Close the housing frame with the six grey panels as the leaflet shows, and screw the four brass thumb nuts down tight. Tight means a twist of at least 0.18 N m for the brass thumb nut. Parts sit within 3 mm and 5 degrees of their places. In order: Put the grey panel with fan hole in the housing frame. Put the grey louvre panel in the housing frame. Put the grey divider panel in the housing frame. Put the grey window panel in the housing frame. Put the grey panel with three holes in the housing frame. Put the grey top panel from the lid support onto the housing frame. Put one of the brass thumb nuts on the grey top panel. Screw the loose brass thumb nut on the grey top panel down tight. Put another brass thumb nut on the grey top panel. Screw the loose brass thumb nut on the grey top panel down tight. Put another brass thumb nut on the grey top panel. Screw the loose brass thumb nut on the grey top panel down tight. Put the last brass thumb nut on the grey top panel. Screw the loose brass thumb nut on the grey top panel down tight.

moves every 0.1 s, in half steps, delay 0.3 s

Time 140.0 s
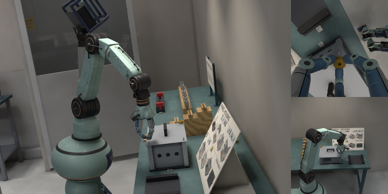C513 R481641669500600500458500591019t500483646i514509646m483509646e436536729

R501506497502502499500
R500510496
R500510496499502498500
R499510498i483493491m518491490
R500510500500500500500
R500510500
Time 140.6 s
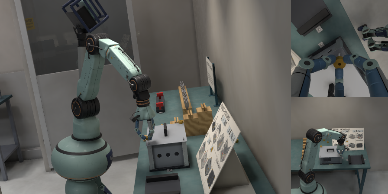C513 R481643668501600500459500591019t500483646i514509646m483509646e436537728

R500510500
R500510500
R500510500
hold
